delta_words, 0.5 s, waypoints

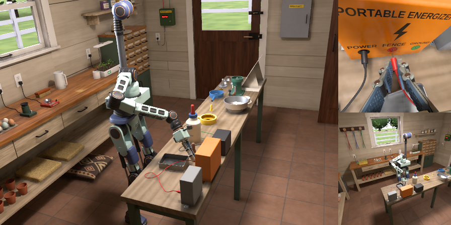R 74 1012 1616, 41 74 -53, -38 -40 -84, 13. Base. Camera 1078, -3 40 92, 100 7 0

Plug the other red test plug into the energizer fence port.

R right 1 down 3 near 2 tipaway 0 close 12
